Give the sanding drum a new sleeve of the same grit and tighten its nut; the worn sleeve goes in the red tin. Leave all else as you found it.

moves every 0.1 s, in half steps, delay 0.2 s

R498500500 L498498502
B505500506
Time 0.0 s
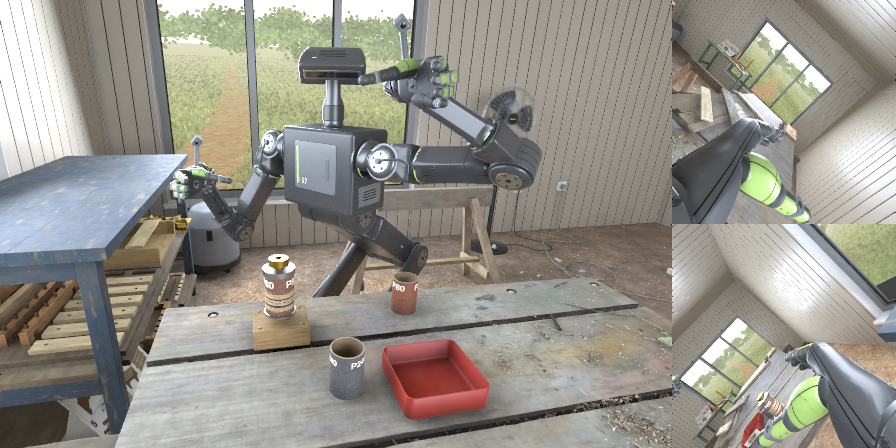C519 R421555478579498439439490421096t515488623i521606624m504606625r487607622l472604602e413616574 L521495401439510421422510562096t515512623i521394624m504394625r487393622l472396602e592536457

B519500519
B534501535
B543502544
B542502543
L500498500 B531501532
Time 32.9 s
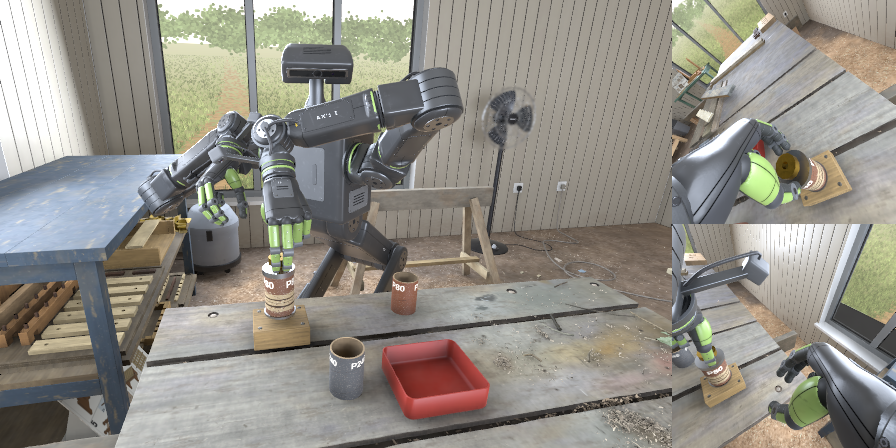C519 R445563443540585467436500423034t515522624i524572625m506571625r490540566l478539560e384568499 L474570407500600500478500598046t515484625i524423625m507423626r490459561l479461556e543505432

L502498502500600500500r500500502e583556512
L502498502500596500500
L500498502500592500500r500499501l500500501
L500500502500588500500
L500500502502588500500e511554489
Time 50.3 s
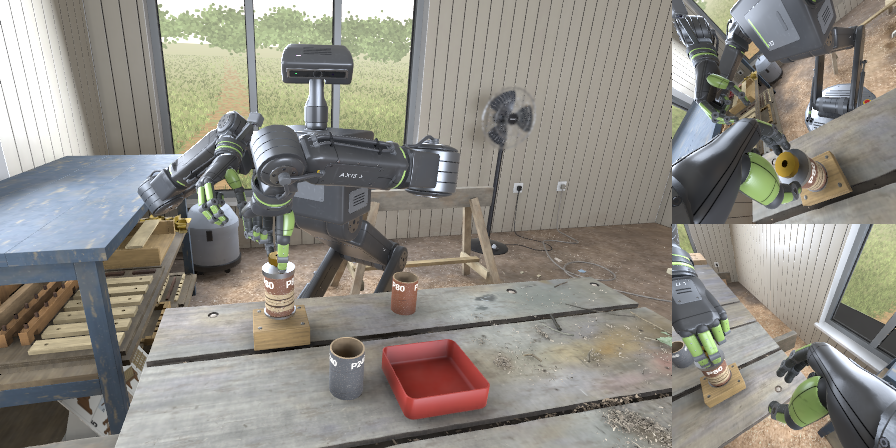C519 R445563443540586467436500423034t515522624i524572625m506571625r490540566l478539560e384568499 L475569407499600501524501403046t515484624i524423625m506423625r490460566l478461560e537533421

L502496502498568498500e441416525
L502496502498568500500e445424529
L502496500500562500500e453444526
L500498500500538500500
L500498502500514500500
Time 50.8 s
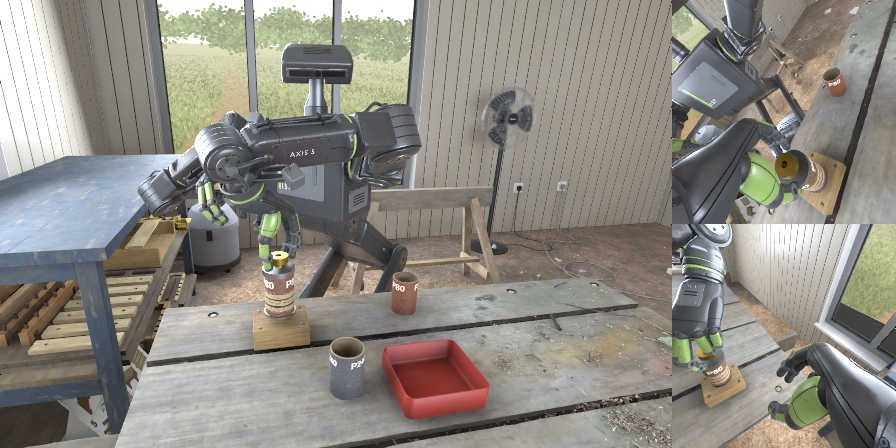C519 R445563443540586467436500423034t515522624i524572625m506571625r490540566l478539560e384568499 L475569407500600500454500411046t515484624i524423625m506423625r490460566l478461560e521517425

hold
hold
L500498502t500495500i500504500m500505500
hold
L500500502t500495500i500504500m500505500
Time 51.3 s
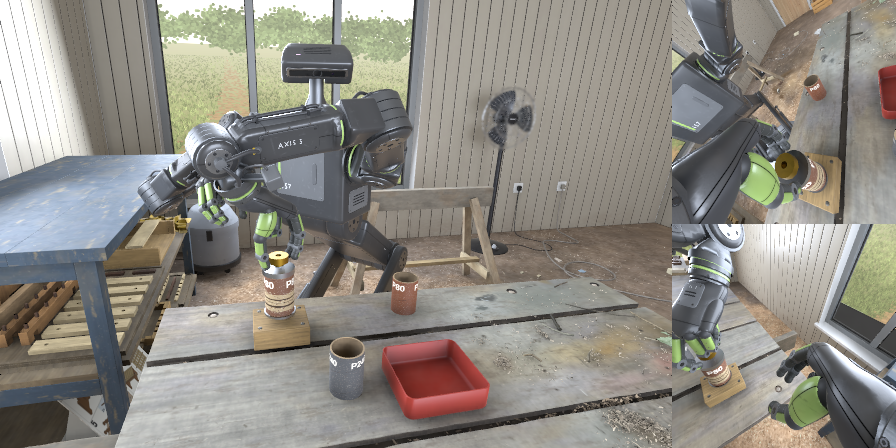C519 R445564443540586467436500423034t515522624i524572625m506571625r490540566l478539560e384568499 L475569407500600501439500421046t515484624i524423625m506423625r490460566l478461560e518513427

Lt500496500i500504500m500505500
Lt500496500i500504500m500505500
Lt500496500i500504500m500505500
Lt499500500i500504500m500500499
Li500504501
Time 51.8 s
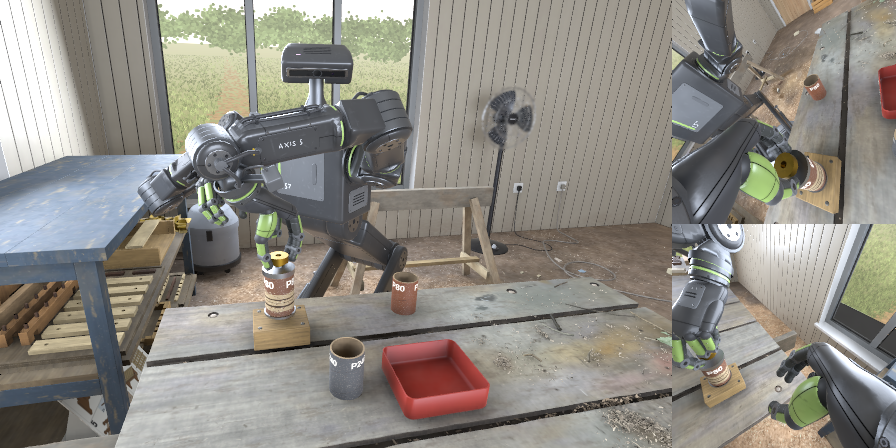C519 R444563443540586467436500423034t515522624i524572625m506571625r490540566l478539560e384568499 L475570407500600501439500420033t515478625i524429625m506430625r490460566l478461560e518514427

Lt500496499i499500500m500503499
Lt501489498i499502499m500506499r500500499l501500498
L500498502498492500500t501485497i499504498m500507499r500500497
L502498502498456500500t501487497i500505498l501500497
L504496502500416500500i500505499m500507498r500500497e549524487
L504498502500398500500r500500497l501500497e572532485
L502498504500394500500t502486497i499505499m499508497e585532488
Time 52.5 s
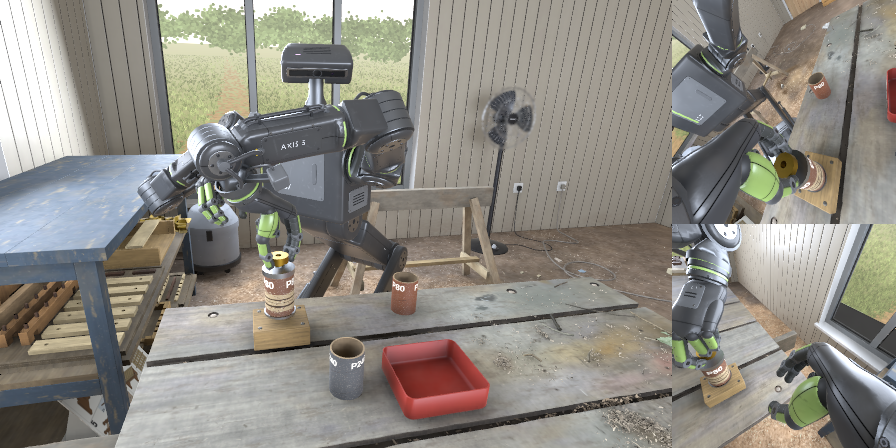C519 R444563443540585467436500423034t515522624i524572625m506571625r490540566l478539560e384568499 L475570407500600500451500413029t515475624i524432625m507431625r490460563l479461558e520514426

L500496504498394500500t503485497i499506499m499510497r500500497l500500498e597530497
L500496504498394500500t503483496i499507499r500500497l500500498e602530505
L500496504498394500500i499507498l500500498
L500496502498392500500r499499498l500499498
L498496502498392502500e591494535
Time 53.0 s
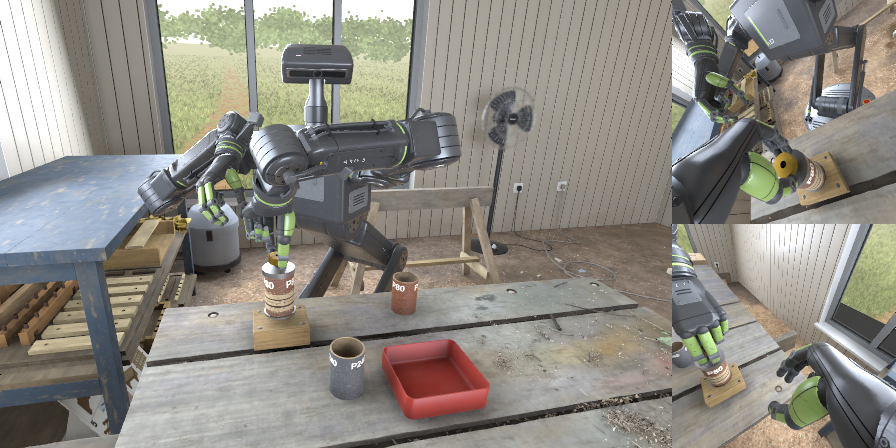C519 R445564443540585467436500423034t515522624i524572625m506571625r490540566l478539560e384568499 L475570407500600500535500406028t515475624i524432625m506431625r491460560l479461554e543522424

L498496502498396502500
L498496502498402502500r500499499l500499499e563482538
L498496502498408500500
L498494502498414500500
L498494502498420500500t501486496r500499499l500499499e514460527
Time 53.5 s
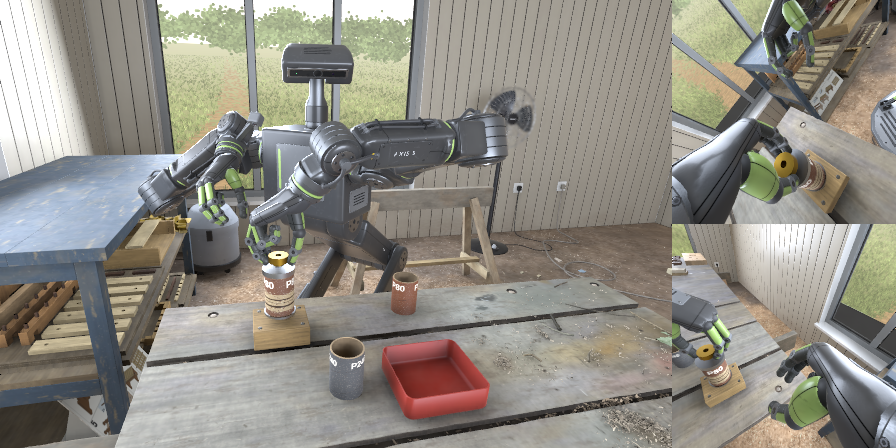C519 R445563443540586467436500423034t515522624i524572625m506571625r490540566l478539560e384568499 L475570408500600501599500486028t516475624i524432625m506431625r490459557l479459552e565521433

L498494502500422502500t500489497i499505499m500508497e502468518
L498494502500422500500r500498499e494484503
L498494502500422500500t500487497e483498490
L498494500498418500500i499506499e470500481
L498494500498408500500e448492475
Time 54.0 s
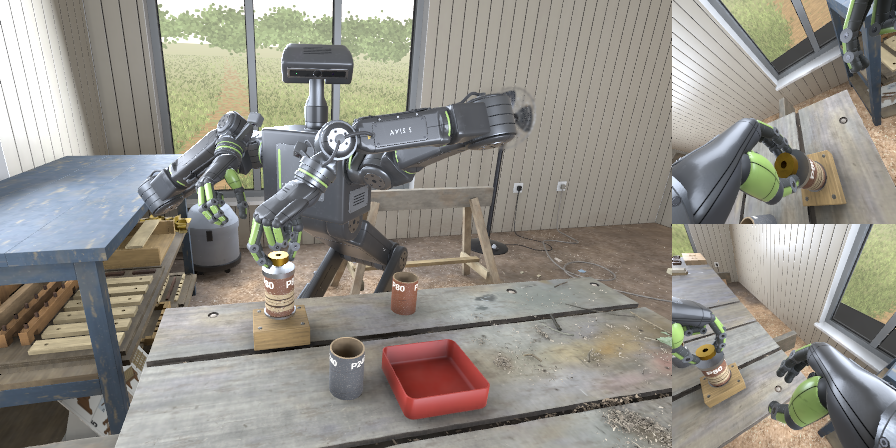C519 R444563443540586467436500423034t515522624i524572625m506571625r490540566l478539560e384568499 L474570408500600501582500557029t516475624i524432625m506431625r490458556l478458551e568514438

L496494500500398500500
L498494500500394500500t501485496m499508497
L498494500500394500500t502483496m499509497e396448494
L498494500500392500500t502482495i499506498
L500492500500392498500
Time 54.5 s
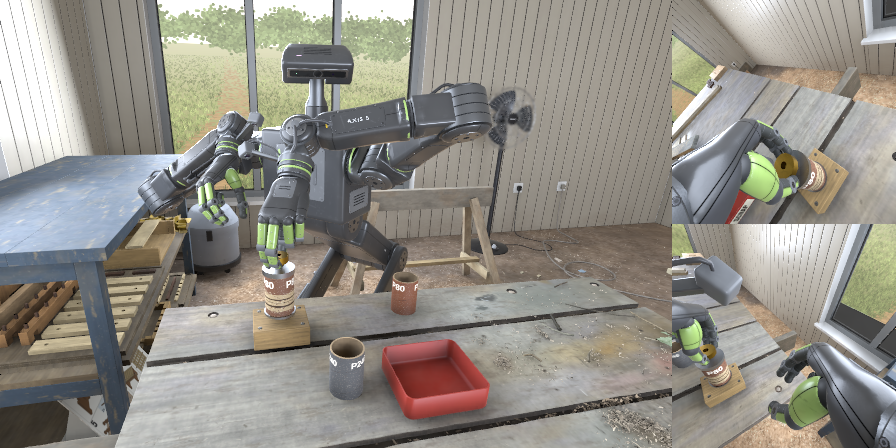C519 R445563443540586467436500423034t515522624i524572625m506571625r490540566l478539560e384568499 L474570407500600501509499600029t515476624i523433625m506432625r490457556l478458551e552508433

L500494502500394498500e401478505
L500494502500396498500e411482510
L500494502500410500500
L500496502500432500500
L500496502500462500500
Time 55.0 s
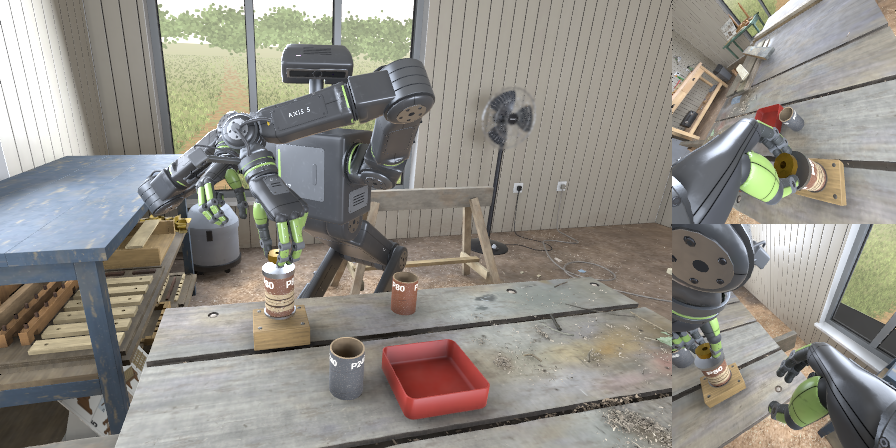C519 R445564443540586467436500423034t515522624i524572625m506571625r490540566l478539560e384568499 L474569407500600500428500570028t515475624i523432625m506432625r490457556l478458551e526501433

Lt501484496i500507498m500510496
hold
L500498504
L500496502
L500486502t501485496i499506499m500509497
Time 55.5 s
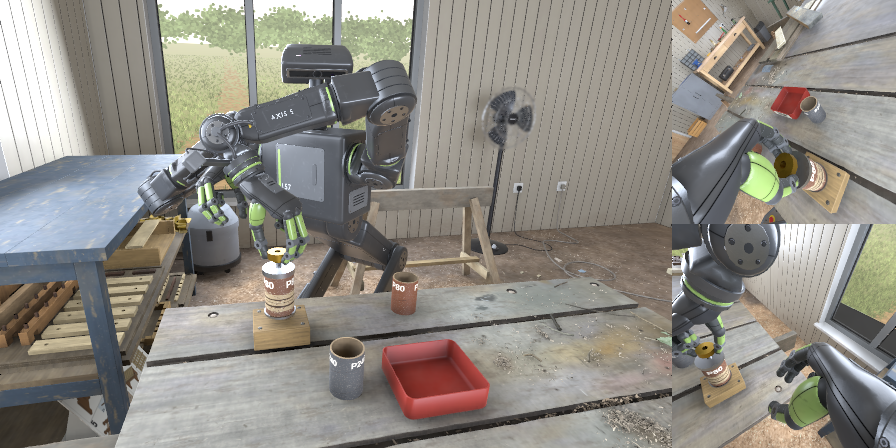C519 R445563443540586467436500423034t515522624i524572625m506571625r490540566l478539560e384568499 L474568407500600500406500535028t515475624i524432625m506431625r490457556l478458551e520502433

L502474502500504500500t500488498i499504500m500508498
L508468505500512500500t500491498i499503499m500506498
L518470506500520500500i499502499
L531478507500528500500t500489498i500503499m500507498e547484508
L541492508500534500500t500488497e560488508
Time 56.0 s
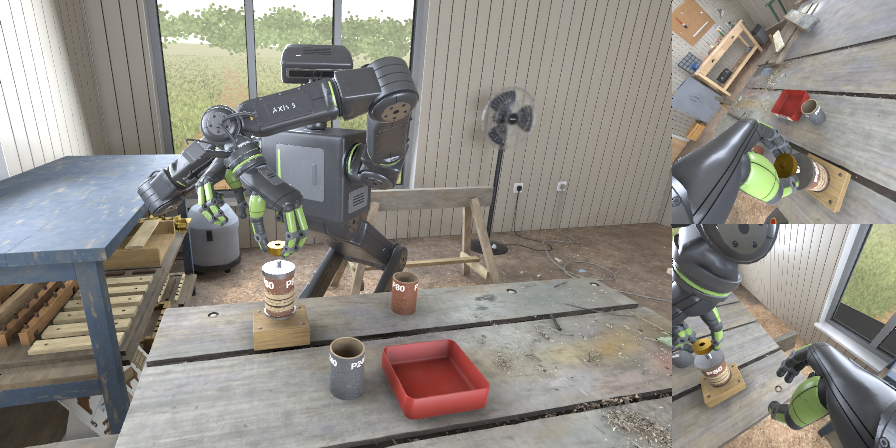C519 R444563443540585467436500423034t515522624i524572625m506571625r490540566l478539560e384568499 L474565407500600500407500537028t515475624i524433625m506431625r490457556l478458551e522500434

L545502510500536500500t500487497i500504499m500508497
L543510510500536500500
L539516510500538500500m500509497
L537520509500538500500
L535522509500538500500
